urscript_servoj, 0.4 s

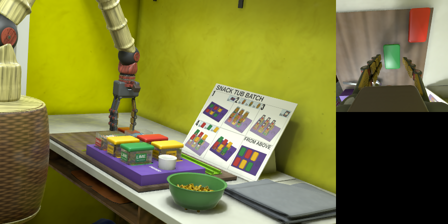R joints -21 34 32 78 0 36 -70, 616 230 847, 0 0 -100, 100 1 0, 69. Torso joints 262. Base. Camera -464 -1613 1314, 56 81 -18, 83 -56 9
servoj([-0.3719, 0.5888, 0.5512, 1.3654, 0.0060, 0.6292, -1.2137])
rq_move(122)
set_torso([0.262])
set_base([0.000, 0.000, 0.0000])

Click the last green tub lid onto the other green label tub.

servoj([-0.3705, 0.6289, 0.5669, 1.3477, 0.0167, 0.5858, -1.2229])
rq_move(166)
set_base([0.000, 0.000, -0.0001])
